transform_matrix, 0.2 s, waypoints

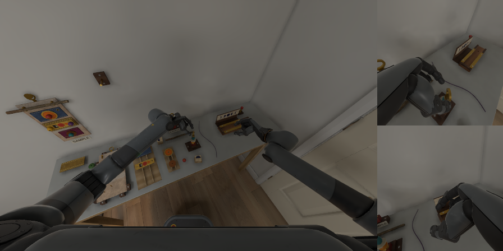R 549 -261 199, 26 68 -68, 95 -29 7, 21, tips 16 20 123, 26 72 125, 6 44 75, -13 40 66. L 575 -6 154, -28 -60 -75, -96 18 21, 24, tips 17 -18 124, 26 -73 125, 6 -44 69, -13 -41 62. Base. Head 0 50. Camera 127 0 730, 64 0 -77, 0 -100 0
right matrix: 0.150 0.954 0.261 0.549 0.670 -0.292 0.682 -0.261 0.727 0.072 -0.683 0.199; gripper: 0.021; thumb: 0.016 0.020 0.123; index: 0.026 0.072 0.125; middle: 0.006 0.044 0.075; ring: -0.013 0.040 0.066
left matrix: -0.010 -0.961 -0.277 0.575 -0.780 0.180 -0.599 -0.006 0.626 0.210 -0.751 0.154; gripper: 0.024; thumb: 0.017 -0.018 0.124; index: 0.026 -0.073 0.125; middle: 0.006 -0.044 0.069; ring: -0.013 -0.041 0.062
base: 0.000 0.000 0.000
head: 0.001 0.871

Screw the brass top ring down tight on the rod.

right middle: 0.006 0.044 0.074; ring: -0.013 0.040 0.067
left matrix: -0.029 -0.957 -0.290 0.581 -0.785 0.201 -0.586 0.005 0.619 0.211 -0.757 0.168; index: 0.026 -0.074 0.125; middle: 0.006 -0.044 0.074; ring: -0.013 -0.040 0.066
head: 0.002 0.868
